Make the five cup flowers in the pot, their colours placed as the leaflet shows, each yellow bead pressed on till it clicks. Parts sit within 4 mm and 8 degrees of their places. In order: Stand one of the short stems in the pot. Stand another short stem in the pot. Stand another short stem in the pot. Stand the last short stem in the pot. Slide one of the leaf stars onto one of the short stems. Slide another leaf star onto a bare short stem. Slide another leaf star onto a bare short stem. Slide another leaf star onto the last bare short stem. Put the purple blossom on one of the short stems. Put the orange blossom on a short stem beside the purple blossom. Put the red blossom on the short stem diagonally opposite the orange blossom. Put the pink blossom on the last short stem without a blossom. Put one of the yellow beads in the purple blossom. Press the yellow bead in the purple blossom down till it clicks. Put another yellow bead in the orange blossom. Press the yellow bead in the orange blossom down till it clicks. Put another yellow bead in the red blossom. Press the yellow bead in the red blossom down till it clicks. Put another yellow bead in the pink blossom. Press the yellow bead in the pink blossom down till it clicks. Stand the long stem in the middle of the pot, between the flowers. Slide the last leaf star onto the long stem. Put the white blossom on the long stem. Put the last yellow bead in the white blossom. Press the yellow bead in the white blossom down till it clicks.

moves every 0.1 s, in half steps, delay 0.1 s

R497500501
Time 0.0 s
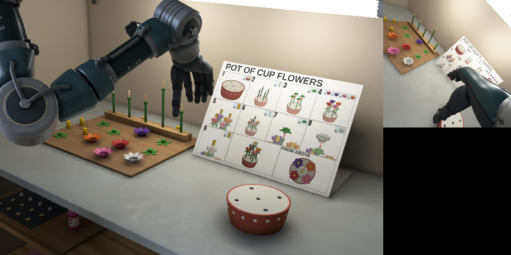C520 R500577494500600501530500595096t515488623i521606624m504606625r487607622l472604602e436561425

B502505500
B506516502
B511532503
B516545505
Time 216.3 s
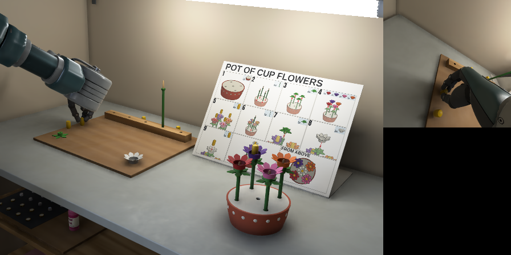C520 R410629614500600500577500564007t515536624i524557626m506558625r490540562l479539556e437578527

hold
R499492497t501510497r500500497l500500498
R501478496m500494497l500500498
R515464482r500501497l500500498
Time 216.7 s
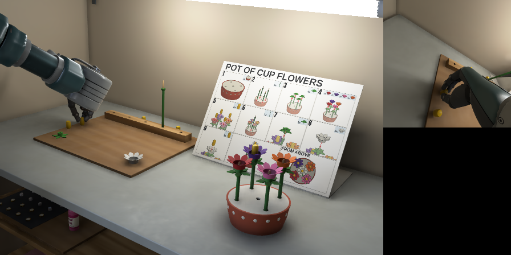C520 R410627613500600500577500564007t515536624i523557625m506558625r491540559l479540553e437578527

R535456462500502500500l500501498
R558456441500504500500e555472448
R571462430500506500500t501511497i499494498r499501499e561466433
R576468426501506498500t501512496m500493497l500501499
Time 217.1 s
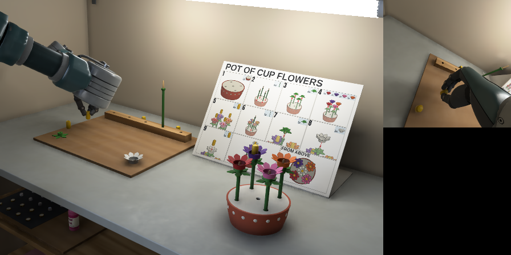C520 R421618603500600500579500562007t515536624i523557625m506558625r490541557l479541552e447572517

R575472423500506500500t501513495i499493497r499501499
R575476423498508499500r500501499
R577476424500508500500r500502499
R577478424500508500500t501513496i499494498
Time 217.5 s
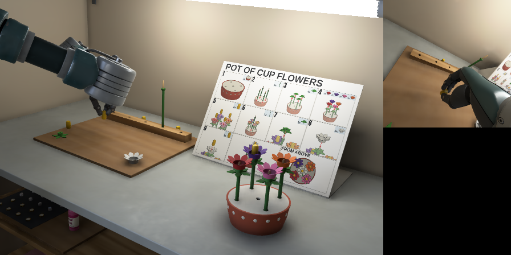C520 R438613587500600501582500557006t515536624i524556625m506558625r490542556l478542551e458565499

R578476422500510500500
R575476423501510498500
R575476423501510498500
R575478423500510500500
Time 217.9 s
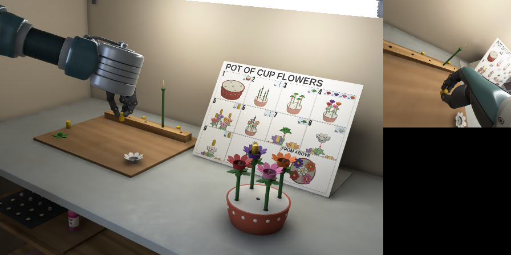C520 R454609571500600501586499552006t515536624i524556625m506558625r490543556l478542551e463552480

R577476424500512500500
R577476424500512500500
R577476424500512500500
R577476424500512500500
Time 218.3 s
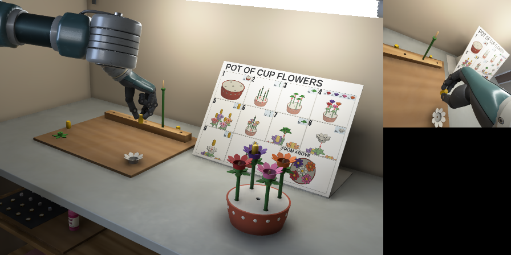C520 R471604556500600502590499544006t515536624i524556625m506558625r490543556l478542551e464533464

R577476424501512498500e481418437
R577476424501510498500
R577476424500510500500
R576478421500512500500
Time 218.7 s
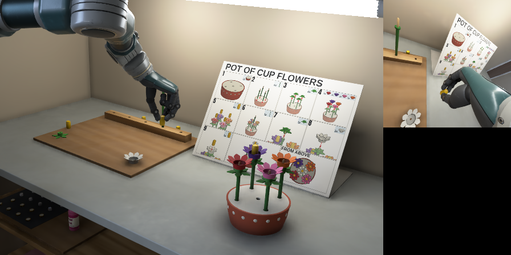C520 R488600540501600502593499537006t515536624i524556625m506558625r490543556l478542551e459518453

R575478423501512498500
R577476424501512498500
R577476424500512500500
R577476424500512500500
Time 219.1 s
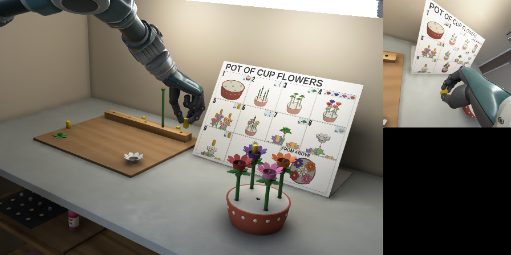C520 R502596526501600502595498530006t515536624i524556625m506558625r490543556l478542551e455509448

R577478424501510498500
R577476424501510498500
R575478423500510500500
R577476424500510500500
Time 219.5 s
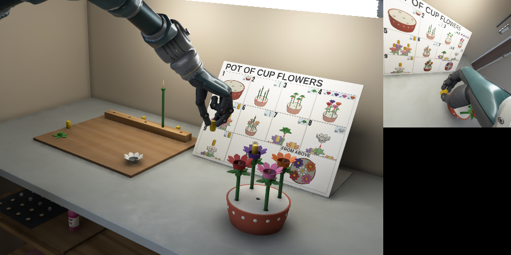C520 R521591508501600503598498522006t515536624i524556625m506558625r490543556l478542551e450502444

R577478424501508498500
R577478424501508498500
R577480424502508501500
R575486425502508501500
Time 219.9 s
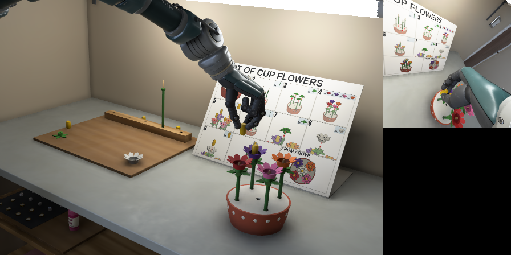C520 R538587492501600503599498516006t515536624i524556625m506558625r490543556l478542551e450502444

R574492427501506498500
R565504434499506497500
R551520449
R531528467
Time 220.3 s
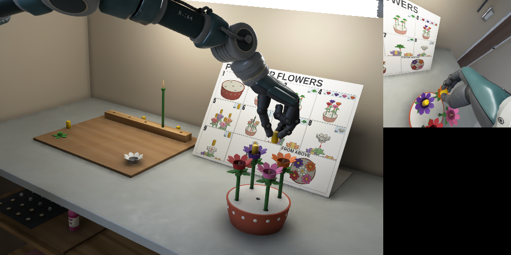C520 R552588478502600504599498512006t515536624i524556625m506558625r490543556l478542551e453511444

R514526486
R501518496
R497508501500502500500
hold
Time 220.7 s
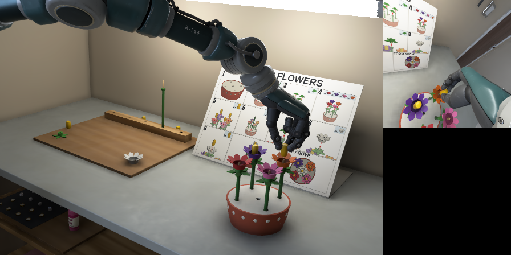C520 R554592476502600503599497512006t515536624i524556625m506558625r490543556l478542551e455514445

hold
R496498500
R496500500
R497504501
R497508501
R497510501
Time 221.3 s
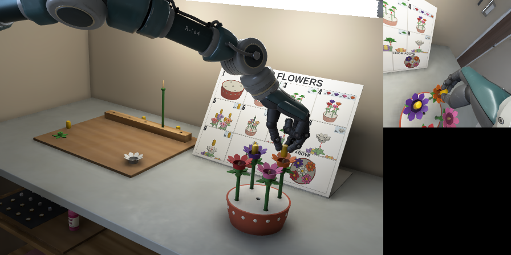C520 R554592476502600503599498511006t515536624i524556625m506558625r490543556l478542551e455515445

R496510500
R496510500
R496510500t502513496m499492496
R497510501
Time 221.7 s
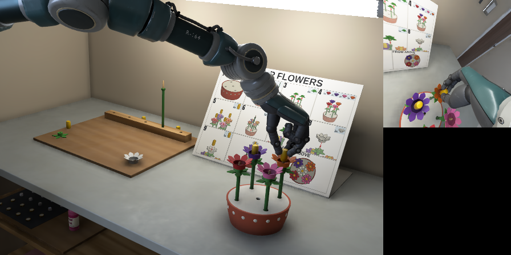C520 R555595476502600503599498511006t515536624i524556625m506558625r490543556l478542551e456516446

Rt501507498i499497499m500496498
R495502502t499500500i500499500m501500500
Rt500499500i500501500m501501500
Rt500498500i500502500m500502500
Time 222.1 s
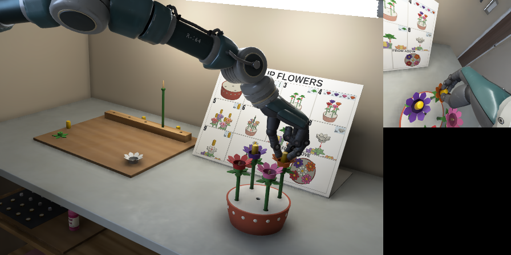C520 R555596476502600503599498511007t516536624i524556625m506558625r490543556l478542551e456516446

Rt500498500i500503500m500502500
Rt500498500i500503500m500503500
R497498501t500496500i500506500m500505500r500498504l500499503
Rm500504500r500499503
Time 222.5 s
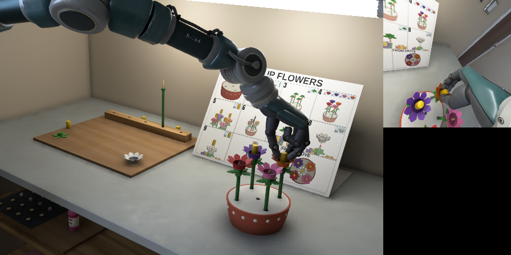C520 R555596476502600503599498511013t515533624i524560625m506561625r490543556l478542551e456516446

Rm500502500r500498507l501498506
hold
Rr500500504l500500503
Ri499500500r500500502l500500502
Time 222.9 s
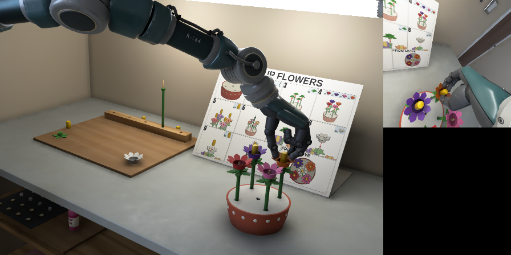C520 R555596476502600503599498511020t515530624i524564625m506564625r490541562l479540556e456516446

Rr500500502l500500502
hold
Rr500500502
Rr500499501l500500501
hold
R495498502
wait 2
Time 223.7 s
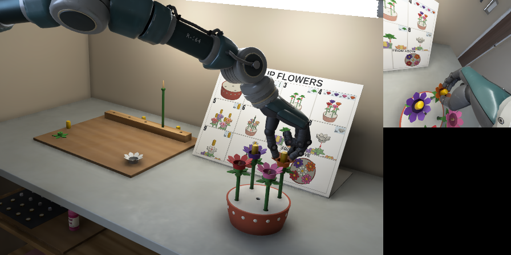C520 R555596477502600503599498511020t515530624i523564625m506564625r490540566l478539560e456516446

hold
R496496500
R496492500
R496490500
R496490500
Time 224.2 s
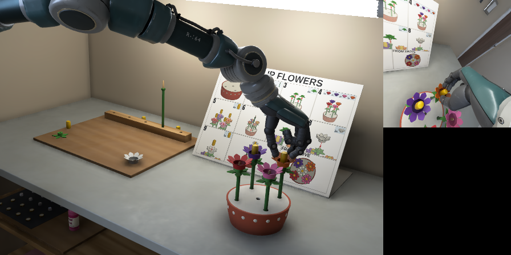C520 R554595476502600503599498511020t515530624i523564625m506564625r490540566l478539560e456516446

R496488500
R496488500
R496488500t500505500i500495500m500495500
R496488500
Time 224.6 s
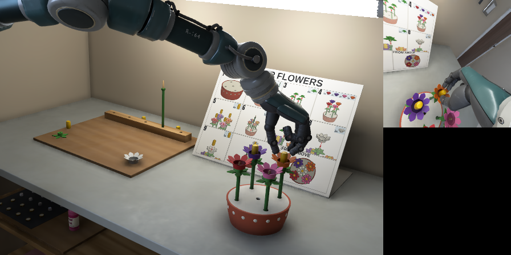C520 R554594476502600503599498511020t515530624i523564625m506564625r490540566l478539560e455515446

R496490500i500495500
Rt500505500i500495500m500495500
R497500501i500495500m500495500
R497506501t500504500i500495500m500495500
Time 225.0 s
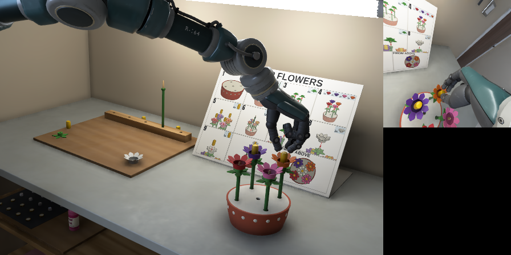C520 R554592476502600503599498511005t515537625i523557626m506557625r490540566l478539560e455515445

R497510503t500505500i500495500m500495500
R495512502i500495500m500495500
R496510500t499501500i500498500m500499500
R496516500t500506498i499498499m500498499r500500499l501500499
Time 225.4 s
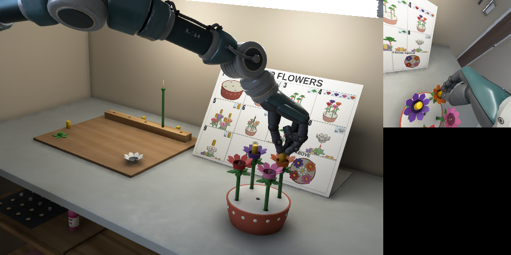C520 R554594476503600503599497511000t516538625i524552626m506553626r490540566l478539560e455515446

R497520503t500507497m500498498r500500498l501500498
R496522505r500500497l500500497
R494526504i500498499r500500497
R494530504m499496499l500500498
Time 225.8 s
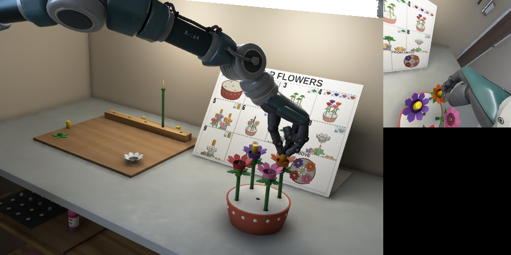C520 R555594476503600504599496510000t516540624i523552625m507554624r490540563l479540557e456516446

R499500502500500500500
Rr500501498l500501499
hold
hold
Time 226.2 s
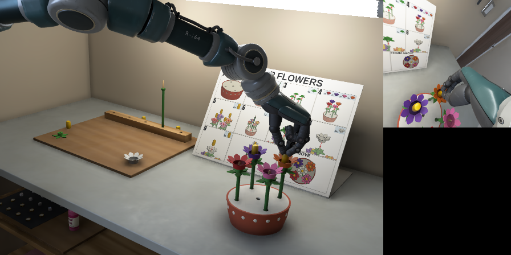C520 R556594476504600504599496510000t515541623i524551625m506552624r490540561l478540556e456516446

hold
hold
R494488504
R492474510t500501500i500501500m500501500r500500501
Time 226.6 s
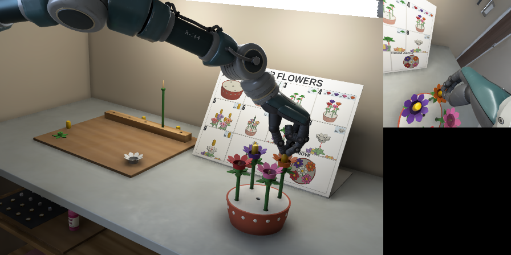C520 R555593476503600504599496510000t515542623i524552625m506552624r490541561l478541555e455515446

R477462532500498500500t500493501i501508501m501509501r500500502l501499502
R460460556500496500500t500485501i500514501m501514501r500501504l501498503
R446474578498492499500t500484501i500515500m500515501
R437492590498490499500r500500502l500500502
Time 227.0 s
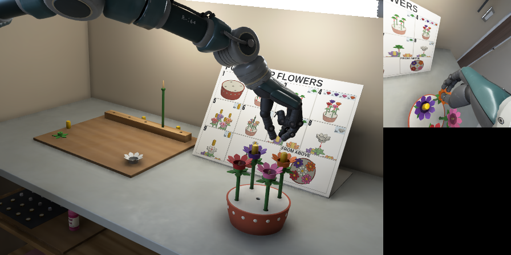C520 R549587486503600504599496513019t515530624i524564626m506564625r490541564l479539558e453509445

R432506592500490500500m500504500r500499501
R428512591500490500500r500499501l500500501
R425514587499488502500r500499501
R421514586499486502500
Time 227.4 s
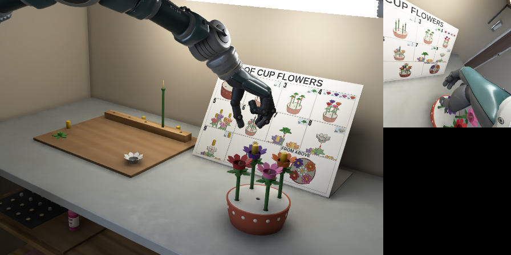C520 R534589505503600503598496521028t515525624i524568625m506568625r490540565l479539559e453505447

R420514583500486500500
R421516582500486500500
R420518579499486502500
R418518578499484502500
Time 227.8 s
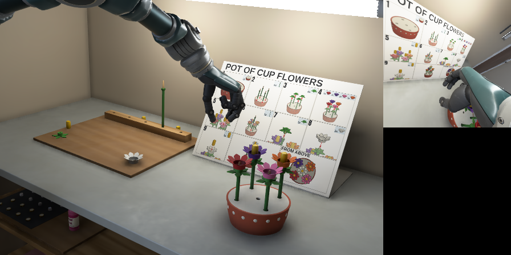C520 R518592522502600503595497531028t515525625i524568625m506568625r490540566l479539559e455507449

R416516578500484500500
R414516577500484500500
R415516575500484500500
R415516575499482502500
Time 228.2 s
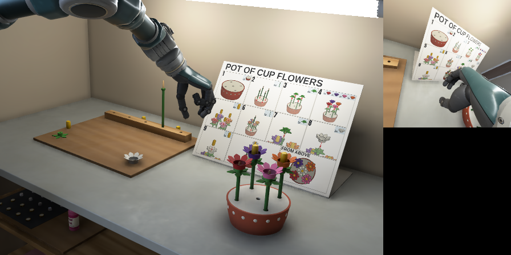C520 R501596539502600503591497542028t515525625i524568625m506568625r490540566l479539559e458514453

R413516572499482502500
R412516572498482499500
R412516572498484499500
R412516572500484500500
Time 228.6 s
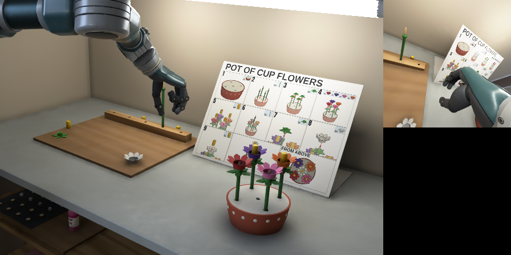C520 R483599554502600501585498553028t515525625i524568625m506568625r490540566l479539559e462526460

R410516569499482502500
R409516567499482502500
R409518567500484500500
R409516567500484500500e498574568
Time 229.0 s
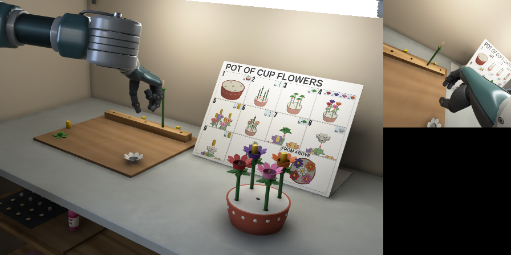C520 R465603568501600501578499563028t515525625i524568625m506568625r490540566l479539559e464543471

R407516566500484500500
R405516565500484500500
R404518563500486500500
R405516561500486500500
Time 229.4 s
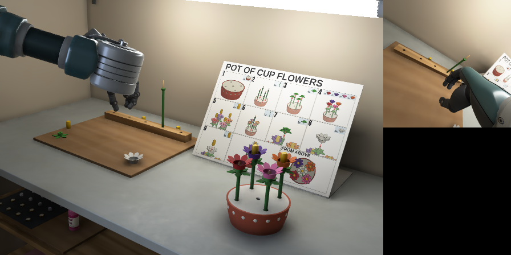C520 R446606582500600501570499571028t515525625i524568625m506568625r490540566l479539559e462558487

R404516558498486499500
R402516558498488499500
R401518555500488500500e462540580
R400520552499488502500
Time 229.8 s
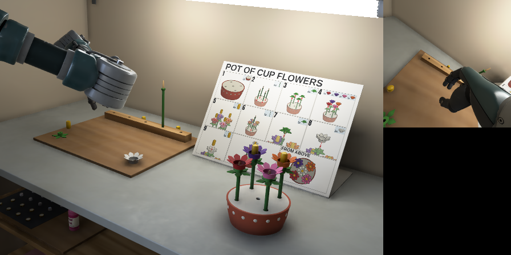C520 R426610595501600500563500577028t515525625i524568625m506568625r490540566l479539559e454569505

R402520547500490500500
R403524543500492500500
R415528533500494500500
R434530523500494500500
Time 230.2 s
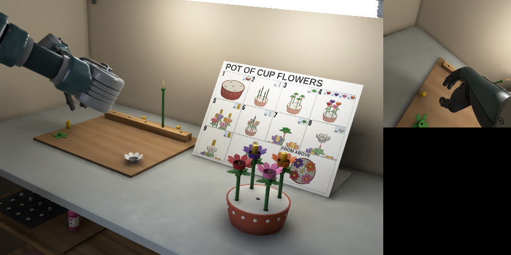C520 R408614603500600499559500581028t515525625i524568625m506568625r490540566l479539559e446575516

R460528511
R481522506
R493512502
hold
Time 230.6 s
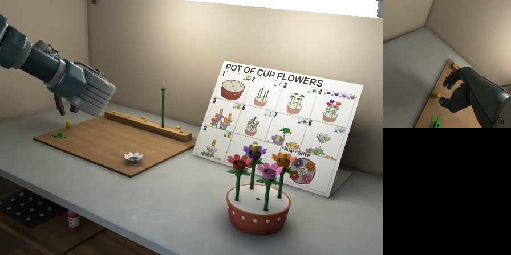C520 R401620606501600499557500582028t515525625i524568625m506568625r490540566l479539559e440579521

R496500499
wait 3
R499498497
hold
hold
R499500497
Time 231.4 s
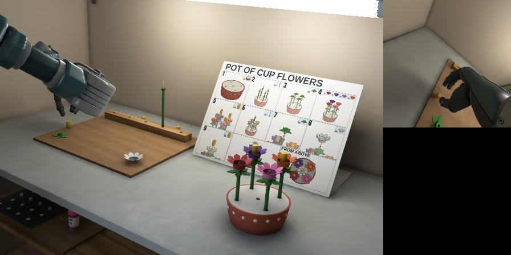C520 R401620606500600499557500582028t515525625i524568625m506568625r490540566l479539559e440580521

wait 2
R495510496
R493522495
R493534495
R495536496e498506493
